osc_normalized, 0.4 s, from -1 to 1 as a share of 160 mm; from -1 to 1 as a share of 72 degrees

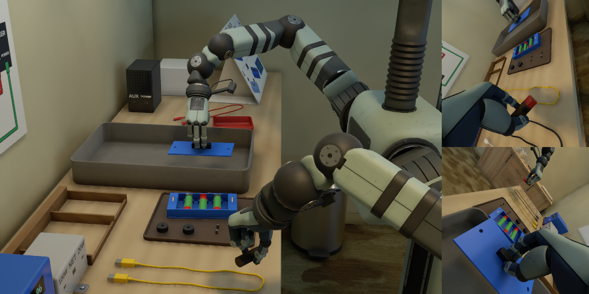R 459 -215 110, 0 1 -100, 13 99 1, 7, tips 13 28 104, 20 48 105, 5 48 105, -9 36 47. L 380 266 112, 0 0 -100, -64 77 0, 5, tips 13 -27 104, 13 -52 105, 5 -38 53, -8 -37 47. Base. Camera 470 987 630, -5 -91 -40, -100 5 1

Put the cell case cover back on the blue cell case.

[0.008, 0.668, 0.036, -0.007, 0.002, 0.072, 1.00, -0.006, 0.001, 0.001, 0.000, 0.000, 0.000, 0.000, 0.000, 0.000, 0.000, 0.000, 0.000, 0.001, 0.003, -0.001, 0.000, 0.000, 0.000, 1.00, 0.000, 0.000, 0.000, 0.000, 0.000, 0.000, 0.000, 0.000, 0.000, 0.000, 0.000, 0.000, 0.000, 0.000, 0.000]
